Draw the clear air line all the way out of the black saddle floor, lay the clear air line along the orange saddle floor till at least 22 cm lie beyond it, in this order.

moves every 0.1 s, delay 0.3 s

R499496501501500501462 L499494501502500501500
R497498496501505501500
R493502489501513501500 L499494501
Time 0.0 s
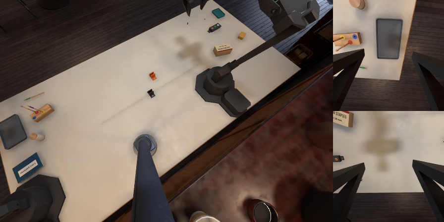C568 R527598401501600499418500442066 L322614282501600498418500443066

R487506479501520501500
R481510470502522501500
R476513464502523501500
R473515459501523502500
R472517457501523502500
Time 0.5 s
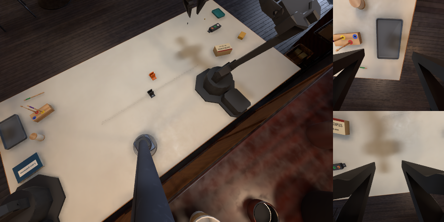C568 R525599399501600498412500453036 L322614282501600498418500443066

R471519456501523502500
R471520457501523502500
R471521457500523502500
R472523458500523501500
R471525459500523501500
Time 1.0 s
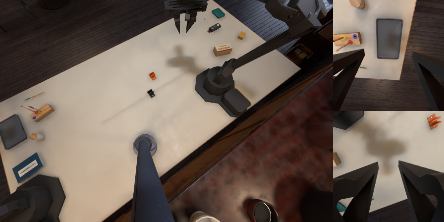C568 R514608381501600498400501491028 L322614282501600498418500443066

R471528460500523501500
R472529461500523501500
R473531462499524501500
R475532463499524500500
R476535465499524500500
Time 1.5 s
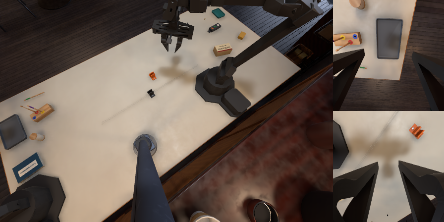C568 R502618365500600499404500526028 L322614282501600498418500443066

R478539467499524500500
R480541472500524501500
R484541477500524501500
R488537483500524501500
R492531489500524501500
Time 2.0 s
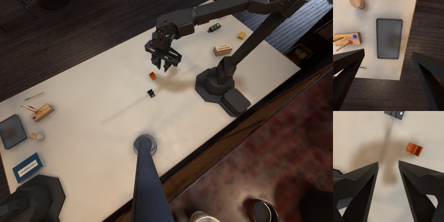C568 R494631352500600498417501556028 L322614282501600498418500443066

R496521494500519501500
R498512497
hold
hold
R499501500500501500500
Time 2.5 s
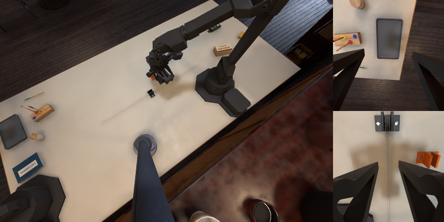C568 R490646346499600498443501582028 L322614282501600498418500443066

R502510502499501499500
R504520505
R505528506499501498500
R504531505
R502526502499501499500
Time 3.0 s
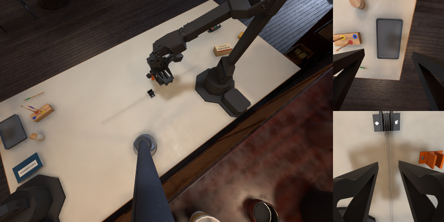C568 R490648346500600498444502583028 L322614282501600498418500443066

R501520501
R499511501
hold
R499501501
hold
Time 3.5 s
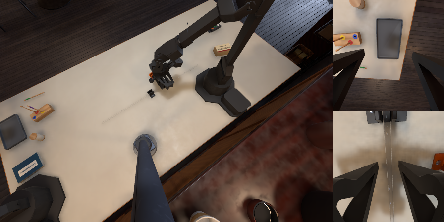C568 R492659347502600497445504583028 L322614282501600498418500443066

R499499501500500501478
hold
hold
hold
hold
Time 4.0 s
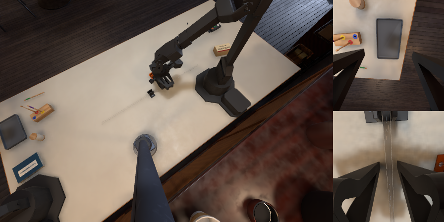C568 R492660347502600497445504584019 L322614282501600498418500443066

hold
R499498501500500501497
R499498501500500501504
hold
hold
hold
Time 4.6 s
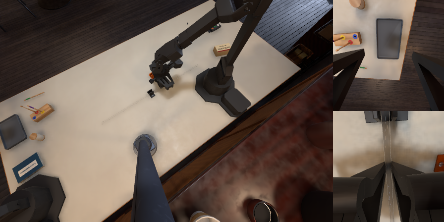C568 R492660347502600497445504584006 L322614282501600498418500443066

hold
R496487501500501502500
R494475502501501503500
R493462504501500504500
R490455508
R489456519
R486462532
R485475543500500502500
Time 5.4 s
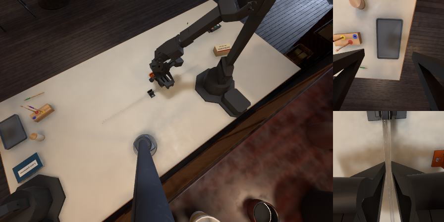C568 R492658347503600497446504584006 L322614282501600498418500443066

R484488548
R484499546501501501500
R486507541501501501500
R490511530
R494513520500500501500
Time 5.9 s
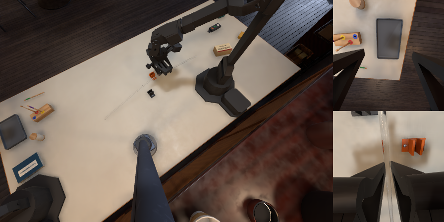C568 R489646358502600497444503583006 L322614282501600498418500443066

R495509511
hold
hold
R497498502
hold
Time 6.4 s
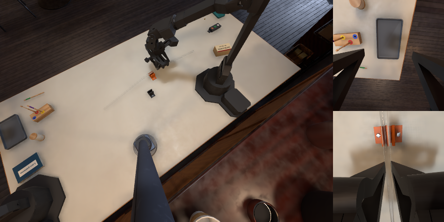C568 R487650369503600497445504583006 L322614282501600498418500443066

R498500501500501502500
R498503501499502503500
R499509501499502503500
R500514501
R499518502
R499518502
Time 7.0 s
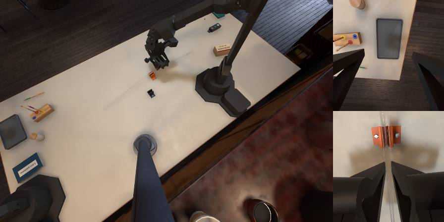C568 R486652370502600497445504583006 L322614282501600498418500443066

R499515502
R499510502
hold
hold
hold
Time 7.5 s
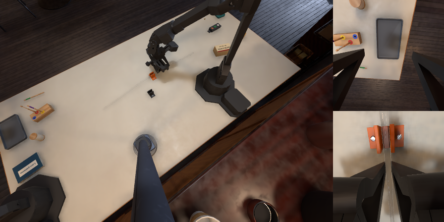C568 R486659370501600496446504584006 L322614282501600498418500443066

hold
R498498502500501501540
R498496502500501502540
R496490502501501503540
R494483503501501504540
R494473504502501504540
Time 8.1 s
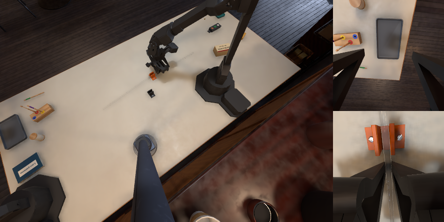C568 R486660370501600496446504584008 L322614282501600498418500443066

R495463505
R498451507502500503500
R503442509502499503500
R508440512
R511445514
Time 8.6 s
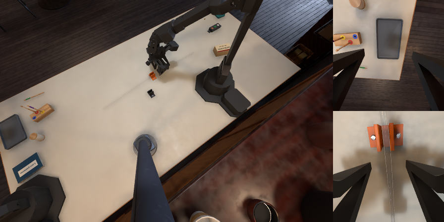C568 R487656370500600496446503584052 L322614282501600498418500443066

R511457513
R508468511
R503478508
hold
hold
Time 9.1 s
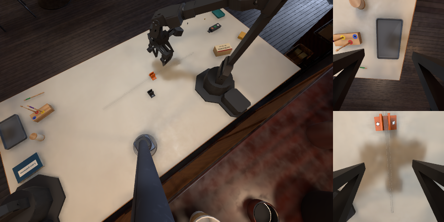C568 R490639373500600497445503584065 L322614282501600498418500443066

hold
hold
hold
hold
hold
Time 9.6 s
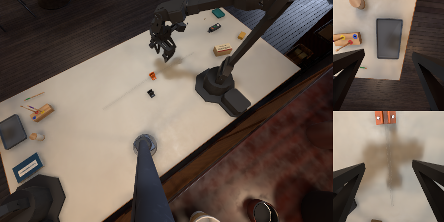C568 R493635374501600497446503584065 L322614282501600498418500443066

hold
hold
hold
hold
hold
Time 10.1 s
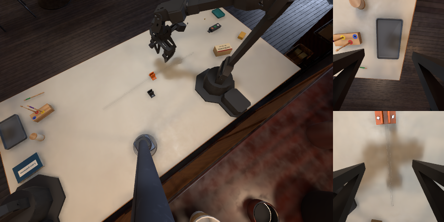C568 R493635374501600497446503584065 L322614282501600498418500443066

done
